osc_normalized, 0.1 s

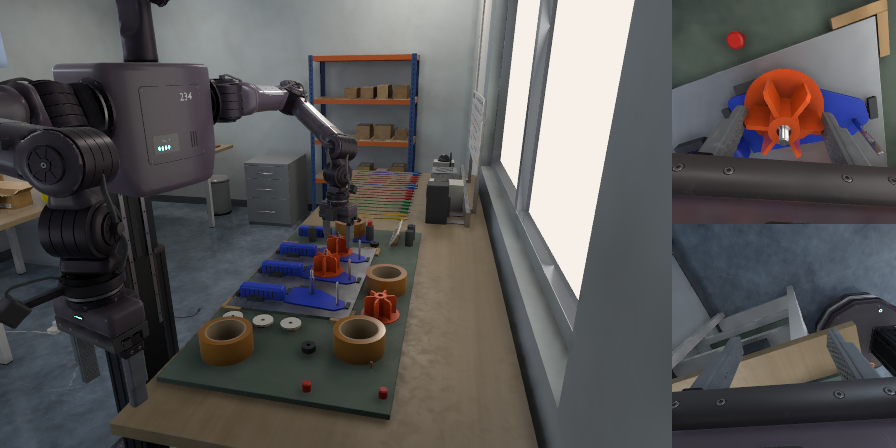R 441 -423 179, 0 0 -100, -100 0 0, 84. L 309 415 61, 0 0 -100, 99 -15 0, 73. Base. Camera 920 -697 551, -46 83 -32, 88 48 -1

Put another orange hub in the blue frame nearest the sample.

[0.000, 0.000, 0.000, 0.000, 0.000, 0.000, -0.53, 0.000, 0.000, 0.000, 0.000, 0.000, 0.000, -0.53, 0.000, 0.000, 0.000]
